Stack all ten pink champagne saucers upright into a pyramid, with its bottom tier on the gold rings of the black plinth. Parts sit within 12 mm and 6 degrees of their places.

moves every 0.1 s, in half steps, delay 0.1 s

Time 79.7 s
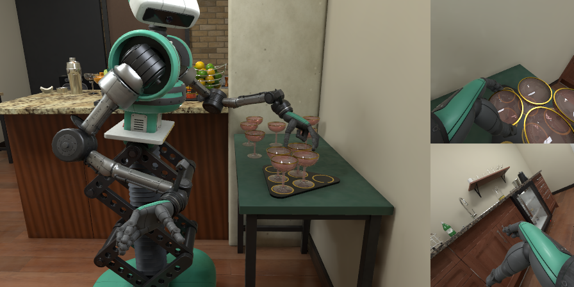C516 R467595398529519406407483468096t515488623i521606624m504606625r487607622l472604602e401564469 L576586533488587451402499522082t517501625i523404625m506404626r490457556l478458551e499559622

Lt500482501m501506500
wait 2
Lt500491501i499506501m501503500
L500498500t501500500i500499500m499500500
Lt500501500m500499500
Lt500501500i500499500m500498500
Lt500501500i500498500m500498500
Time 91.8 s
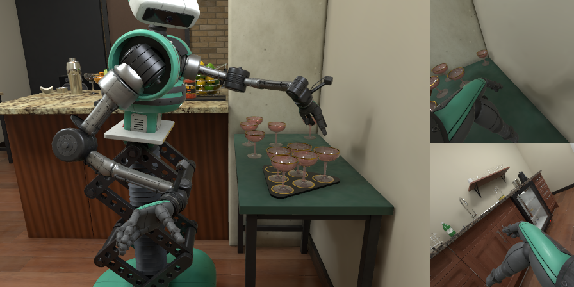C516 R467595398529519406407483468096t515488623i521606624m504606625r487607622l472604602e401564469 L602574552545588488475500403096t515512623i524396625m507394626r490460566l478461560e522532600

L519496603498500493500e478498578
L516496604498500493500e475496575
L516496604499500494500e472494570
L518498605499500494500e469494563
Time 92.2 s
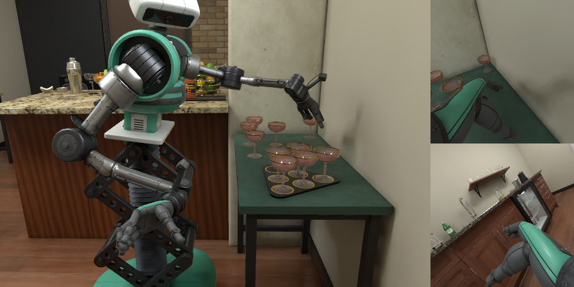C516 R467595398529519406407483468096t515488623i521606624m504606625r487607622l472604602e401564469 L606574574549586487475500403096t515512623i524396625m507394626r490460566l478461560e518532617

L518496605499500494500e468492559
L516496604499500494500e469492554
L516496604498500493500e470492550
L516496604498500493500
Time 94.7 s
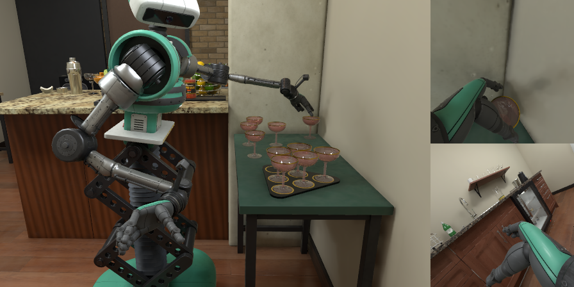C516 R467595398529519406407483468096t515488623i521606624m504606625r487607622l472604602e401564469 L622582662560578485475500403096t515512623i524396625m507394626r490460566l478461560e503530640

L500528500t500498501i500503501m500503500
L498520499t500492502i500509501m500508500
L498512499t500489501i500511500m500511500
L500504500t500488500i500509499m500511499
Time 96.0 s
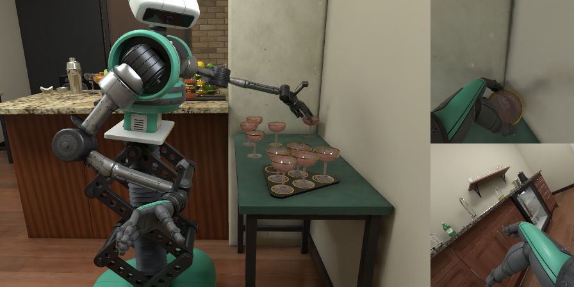C516 R467595398529519406407483468096t515488623i521606624m504606625r487607622l472604602e401564469 L622589662560578485475500403083t516501625i524403626m507404625r491460561l479460555e504533638

L498490496m500506500r500499497l500499498
L493482489
L486472479
L478466464t502486501r499499499l500499498
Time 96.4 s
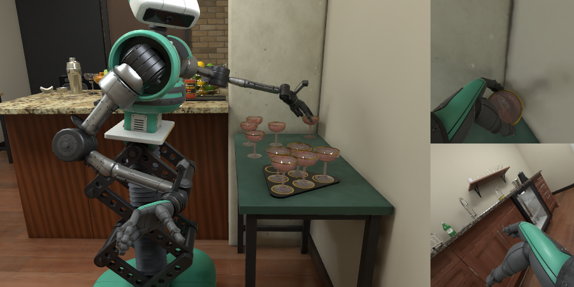C516 R467595398529519406407483468096t515488623i521606624m504606625r487607622l472604602e401564469 L622588661560578485475500403082t514501625i524403626m507404625r491459558l479460553e503532639

L469462449500502500500
L461460434500504500500
L454462424499506502500r500499499
L449466417499510502500e465480531
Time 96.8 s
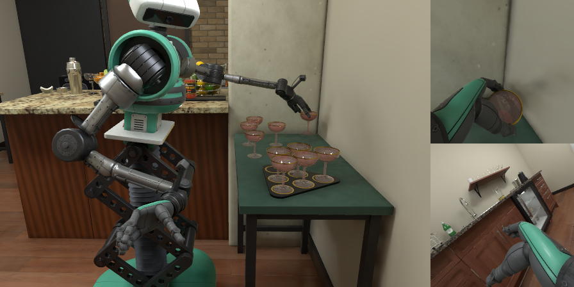C516 R467595398529519406407483468096t515488623i521606624m504606625r487607622l472604602e401564469 L615580651560578484474500403083t515501625i524403626m507403625r490458557l478459551e496530646

L445474412498512499500e469482526
L445482409498514499500e471488520
L445488409499516502500e473492517
L445492409499518502500e480494512
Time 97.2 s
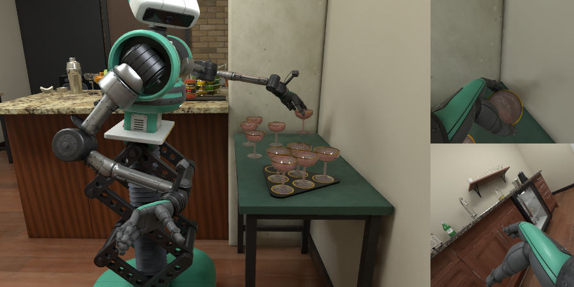C516 R467595398529519406407483468096t515488623i521606624m504606625r487607622l472604602e401564469 L603574632559578479467500406083t515501625i524403626m507404625r490458556l478459551e489527652

L445496406499518502500e485498509
L444498408500518500500e491500505
L444502408500518500500
L445504409499518502500
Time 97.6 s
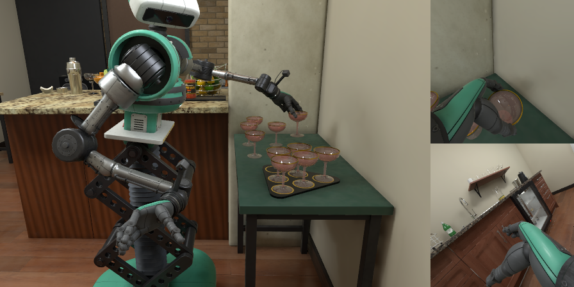C516 R467595398529519406407483468096t515488623i521606624m504606625r487607622l472604602e401564469 L590573612556578472455500411083t515501625i524403626m507404625r490458556l478459551e486526654

L446504407499516502500
L446504407500516500500
L445504409500518500500
L445506409500518500500e519512487
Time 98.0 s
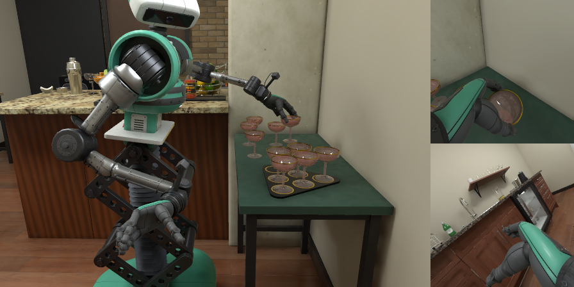C516 R467595398529519406407483468096t515488623i521606624m504606625r487607622l472604602e401564469 L578574592552578465445500417083t515501625i524403626m507404625r490458556l478459551e486529653

L444506408499516502500
L445506409499514502500
L445506409500514500500
L449506414500510500500
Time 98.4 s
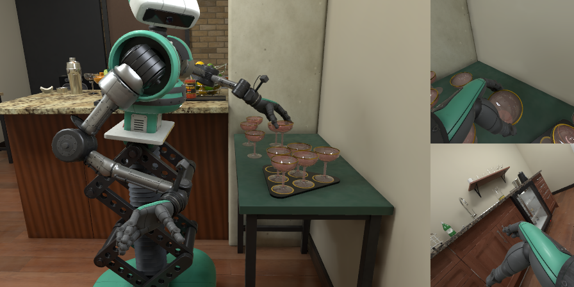C516 R467595398529519406407483468096t515488623i521606624m504606625r487607622l472604602e401564469 L565575572547578459435499424083t515501625i524403626m507403625r490458556l478459551e491533649

L452506422500508500500e535528457
L461508434e533522460
L468506448
L478506464
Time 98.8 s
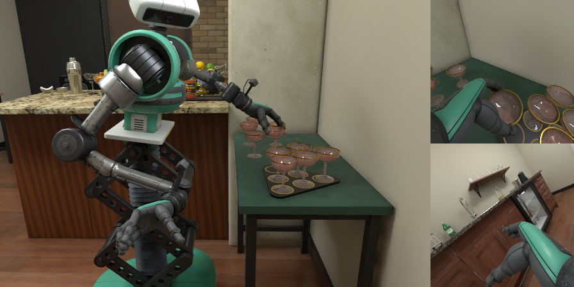C516 R467595398529519406407483468096t515488623i521606624m504606625r487607622l472604602e401564469 L555576555545578457431500428083t515501625i524403626m507404625r490458556l478459551e499539640

L485506477499502502500
L493504489
hold
hold
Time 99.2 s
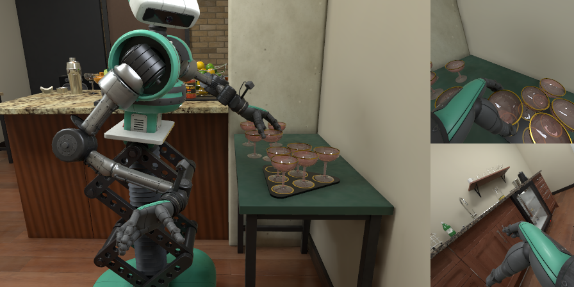C516 R467595398529519406407483468096t515488623i521606624m504606625r487607622l472604602e401564469 L551578549544578456430499428083t515501625i524403626m507404625r490458556l478459551e501543635

hold
L504504495
L509510489502500501500
L513516484
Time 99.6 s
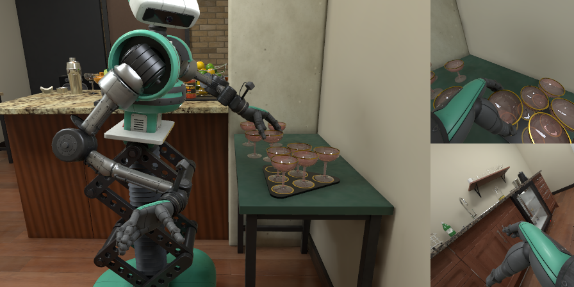C516 R467595398529519406407483468096t515488623i521606624m504606625r487607622l472604602e401564469 L552579548544578456430499428083t515501625i524403626m507404625r490458556l478459551e501543635

L513518484502498501500
L511522486
L509522489502500501500
L504520495
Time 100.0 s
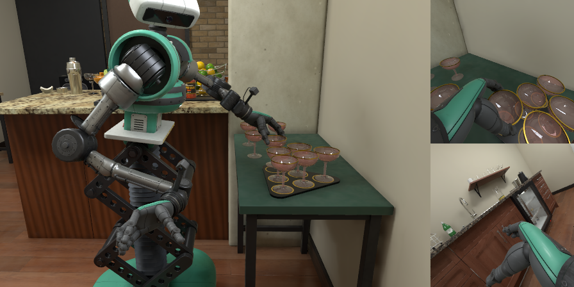C516 R467595398529519406407483468096t515488623i521606624m504606625r487607622l472604602e401564469 L554583545544579457431499428083t515501625i524403626m507404625r490458556l478459551e503546631

L501516498
L500512500
L500506500e504496498
L500502500
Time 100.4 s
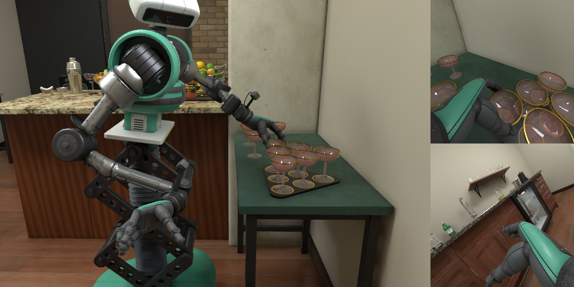C516 R467595398529519406407483468096t515488623i521606624m504606625r487607622l472604602e401564469 L555587545543580458431499428083t515501625i524403626m507404625r490458556l478459551e503547630

L500500500
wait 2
Lt500494501i499504501m500503500
L500498500t499500500i500501500m500501500
Lt500501500i500499500m500499500
Lt500501500i500498500m500498500
Lt501501500i500498500m500497500
Lt500502500i500498500m500497500
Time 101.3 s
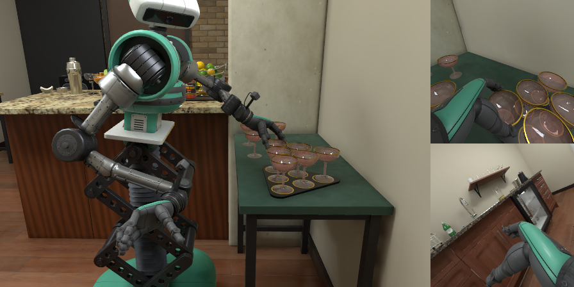C516 R467595398529519406407483468096t515488623i521606624m504606625r487607622l472604602e401564469 L555587545543579457431499428088t515504625i524401626m506401625r490458556l478459551e504546630

Lt500507499i500494499m500493500r500500503l500500502
Lr500501504l500501503
Lt500505499r500503504l501502506
Li500499500m500498500r500501505l500501504
R500496500 L500496500r500500504l500500502e493506499
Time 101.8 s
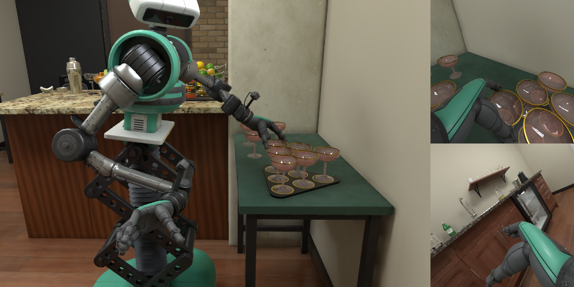C516 R467595398529519406407483468096t515488623i521606624m504606625r487607622l472604602e401564469 L555587545543579457431499428096t515511623i524395624m507395626r490459560l478460554e504546630

R500488500e498490499 L500486500r500499503l500500502e475520495
R500474500e498478499 L498472499r500500502e458522492
R500462500e498468499 L497460500501500498500r500500502e450512488
R500452500e496462499 L499450502l500500501e450502485
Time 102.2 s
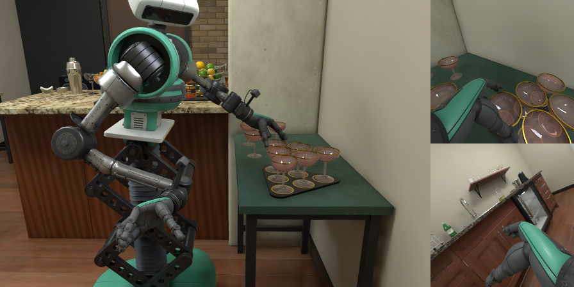C516 R467592398529519406407484468096t515488623i521606624m504606625r487607622l472604602e401562468 L555583544543580457431499428096t515512623i524396625m507394626r490459564l478460558e499550629

R500446500e496460499 L500446500e454498483
R500448500e496460499 L500450500l501500501e461490484
R500456500e497462500 L500458500e466484485
R500462500e498464499 L500462500e467482486
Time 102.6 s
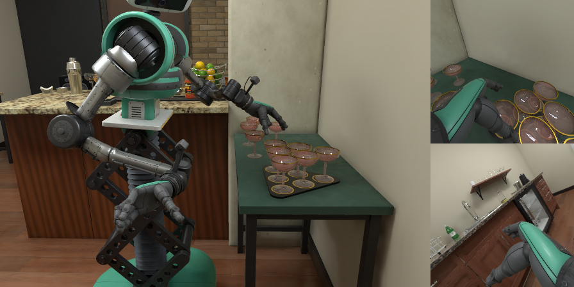C516 R467581398529519406407484468096t515488623i521606624m504606625r487607622l472604602e400553468 L555572545544579458430500428096t515512623i524396625m507394626r490459566l478460559e489549626

R500462500e498464499 L500462500e470480486
R500458500e498462499 L499462502e470482483
R499460502e498462499 L498462499e468482482
R499460502e499462502 L498462499e468482479
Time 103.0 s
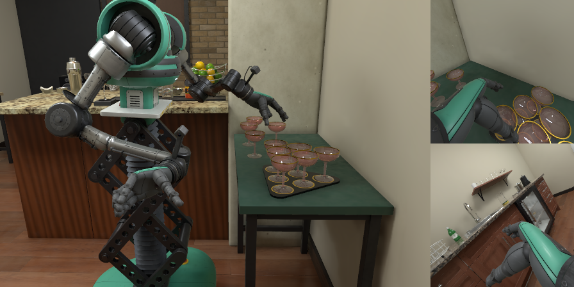C516 R467572398529519406407483468096t515488623i521606624m504606625r487607622l472604602e399545468 L555563545544579458431500428096t515512623i524396625m507394626r490459566l479460559e482545622

R500460500e500462500 L500462500e465484477
R500462500e500462500 L500464500499500502500e462488471
R500468500e501464498 L500470500e457490467
R500480500e503470500 L498482499e454496465
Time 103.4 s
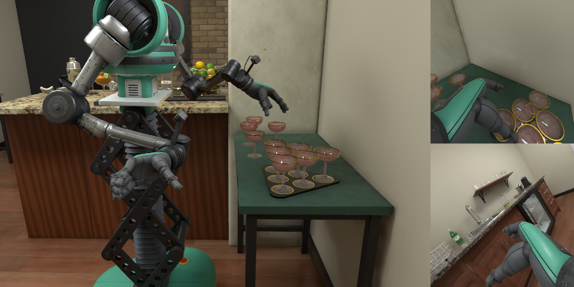C516 R467563398529519406407483468096t515488623i521606624m504606625r487607622l472604602e399537468 L555554545543579457430500428096t515512623i524396625m507394626r490459566l479460559e475541617

L498496499e463506470
L499502502e481510482
hold
hold
